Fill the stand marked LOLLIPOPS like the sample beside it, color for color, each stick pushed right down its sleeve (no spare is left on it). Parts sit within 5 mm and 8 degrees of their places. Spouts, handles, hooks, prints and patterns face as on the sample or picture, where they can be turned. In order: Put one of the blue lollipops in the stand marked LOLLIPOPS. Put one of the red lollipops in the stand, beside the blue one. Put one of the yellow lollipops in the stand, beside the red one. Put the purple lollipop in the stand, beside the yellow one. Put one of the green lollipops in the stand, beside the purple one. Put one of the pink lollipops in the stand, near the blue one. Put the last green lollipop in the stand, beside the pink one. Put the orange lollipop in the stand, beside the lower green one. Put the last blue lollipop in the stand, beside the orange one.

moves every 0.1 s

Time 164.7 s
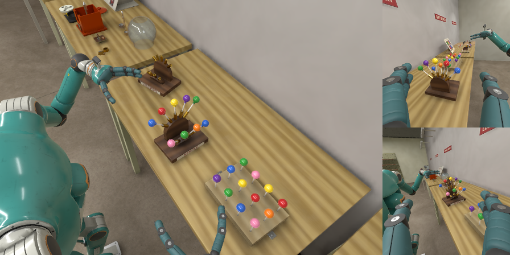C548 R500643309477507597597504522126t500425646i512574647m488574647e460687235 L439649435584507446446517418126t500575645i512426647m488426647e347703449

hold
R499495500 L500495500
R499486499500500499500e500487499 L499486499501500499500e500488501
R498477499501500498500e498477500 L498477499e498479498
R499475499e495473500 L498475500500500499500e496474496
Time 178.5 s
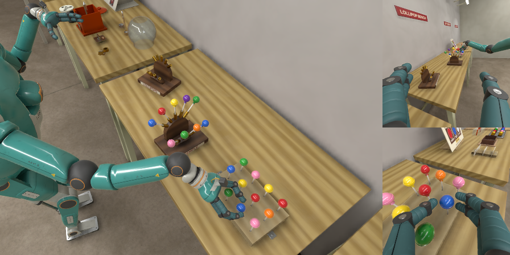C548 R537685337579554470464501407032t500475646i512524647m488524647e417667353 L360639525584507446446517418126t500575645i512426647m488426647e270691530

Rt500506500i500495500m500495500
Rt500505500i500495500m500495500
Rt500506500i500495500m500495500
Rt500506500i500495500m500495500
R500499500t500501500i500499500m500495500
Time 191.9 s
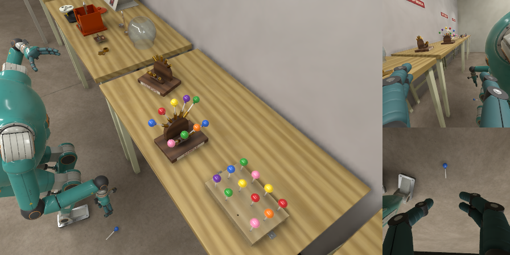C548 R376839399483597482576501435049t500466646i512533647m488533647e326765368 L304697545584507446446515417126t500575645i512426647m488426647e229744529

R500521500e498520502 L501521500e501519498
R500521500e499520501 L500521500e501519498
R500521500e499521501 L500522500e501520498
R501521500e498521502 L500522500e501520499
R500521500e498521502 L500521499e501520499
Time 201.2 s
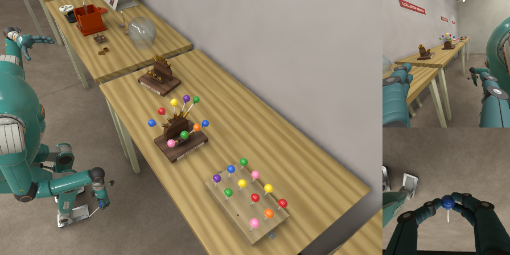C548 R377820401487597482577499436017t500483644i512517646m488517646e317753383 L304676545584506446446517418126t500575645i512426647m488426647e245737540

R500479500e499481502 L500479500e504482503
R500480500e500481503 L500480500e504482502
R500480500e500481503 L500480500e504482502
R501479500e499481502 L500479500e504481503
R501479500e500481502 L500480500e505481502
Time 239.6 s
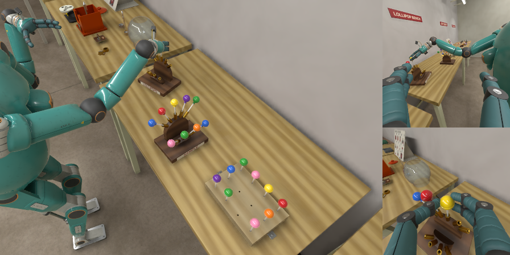C548 R460657520511546588599498489017t500482645i512516646m488516646e410661417 L339639511584507446446517418126t500575645i512426647m488426647e293700507

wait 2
R502514500t500512496i500490497m500490497
R502512500t500499500i500499500m500499500
R502510500t500498500i500501500m500501500
R502507500t500498500i500503500m500503500
R501504500t500497500i500504500m500504500
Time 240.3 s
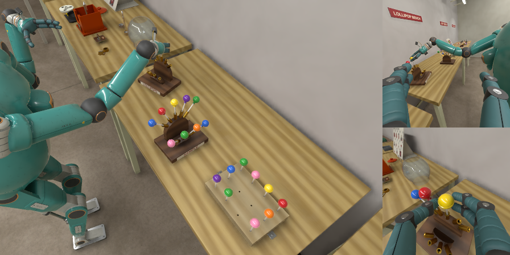C548 R461659520510549587599499489022t500479645i512519647m488518646e410661417 L340639512584507446446517418126t500575645i512426647m488426647e293700507

R500493499t500493500i500509500m500509500
R499488493t500492500i500509500m500509500
R499487485m500508500
R504484474500502500500
R510483464500504500500
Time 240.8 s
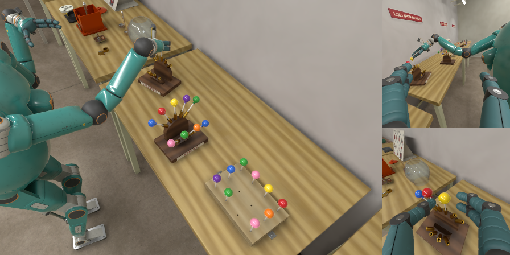C548 R462652511512548587599498487039t500471645i512528647m488528646e411663416 L340639512584507446446517418126t500575645i512426647m488426647e293700508

R515484456499506501500
R520487452499508501500
R523490452500508501500
R524492453500508500500
R525492453500509500500
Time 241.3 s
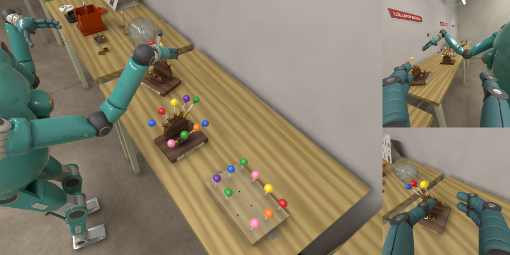C548 R474645486524549584596499473040t500471645i512528647m488528646e416668407 L340639512584507446446517418126t500575645i512426647m488426647e293700507

R525493452499509501500
R525495452499509501500
R525496452500509500500
R524497451500510500500
R522499450500511501500
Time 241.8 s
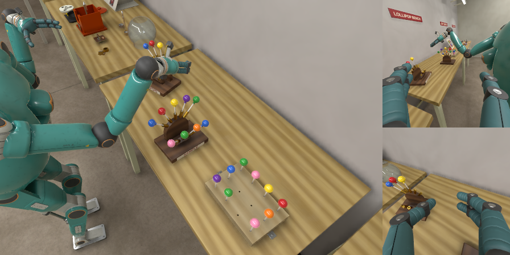C548 R488643460538549578590500456040t500471645i512528647m488528646e422671396 L340639512584507446446517418126t500575645i512426647m488426647e293700507

R520501451500511501500
R519502450499510501500
R517504449499511500500
R515506449500511500500
R514508448500511501500e500510482
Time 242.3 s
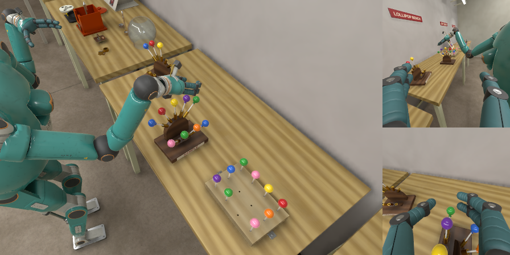C548 R498644433553550569579500439040t500471645i512528647m488528646e425675385 L340639512584507446446517418126t500575645i512426647m488426647e293700507

R513508448499512501500
R511510449499512500500
R509512448499512500500
R508513448500512501500
R507514449500512501500
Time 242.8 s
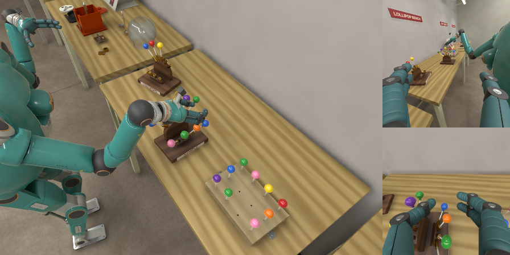C548 R504650405566551555564501423040t500471645i512528647m488528646e424681374 L340639512584507446446517418126t500575645i512426647m488426647e293700507

R506516449500512501500
R506516449499512500500
R506518449499512500500
R507520450500512501500
R509523452500512501500
